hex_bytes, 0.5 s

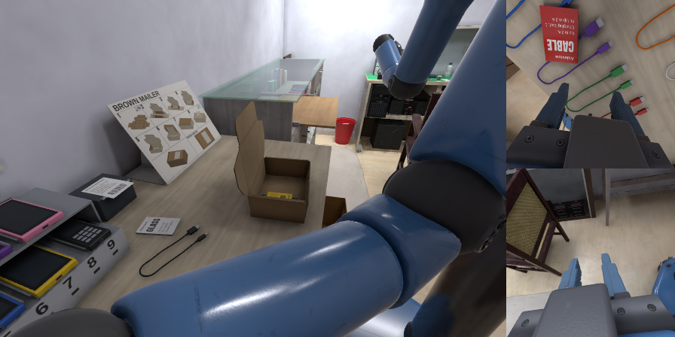R 701 208 1046, 76 62 -19, -24 0 -97, 34. L -94 366 38, 0 100 0, -44 0 90, 66. Base. Camera 1266, -2 51 86, 100 3 0

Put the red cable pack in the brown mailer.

800800800800800800A2FAE05178EC7EB7F96DC4BF800800800
